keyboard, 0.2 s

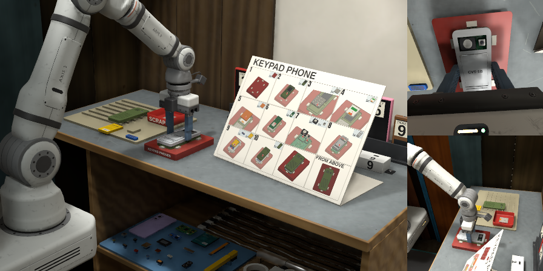R -66 621 1670, 0 100 0, 77 0 -64, 57. Camera 665, 0 35 94, 100 -1 0

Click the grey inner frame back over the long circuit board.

> f3 x13
